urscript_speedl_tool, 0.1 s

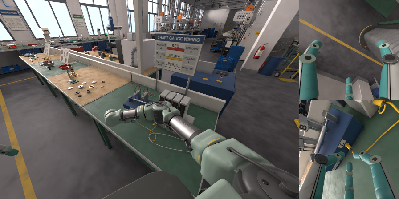R -119 561 540, 35 64 68, -29 77 -57, 26, tips 0 -21 146, 18 11 147, -18 11 147. L -475 298 107, 0 100 0, 91 0 41, 142, tips 0 82 147, 71 -41 147, -71 -41 147. Base. Head -24 37. Camera 656, 0 60 80, 100 0 0

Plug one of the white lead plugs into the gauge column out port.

speedl(in_tool([0.007, -0.002, -0.004, 0.00, 0.00, 0.00]), a=5) # right
rq_move(210) # right
set_thumb([0.000, 0.000, 0.000]) # right
set_index([0.000, 0.000, 0.000]) # right
set_middle([0.000, 0.000, 0.000]) # right
speedl(in_tool([-0.009, 0.003, -0.004, 0.00, 0.00, 0.00]), a=5) # left
rq_move(0) # left
set_thumb([0.000, 0.000, 0.000]) # left
set_index([0.000, 0.000, 0.000]) # left
set_middle([0.000, 0.000, 0.000]) # left
set_base([0.021, 0.008, 0.01])
set_head([0.00, 0.00])
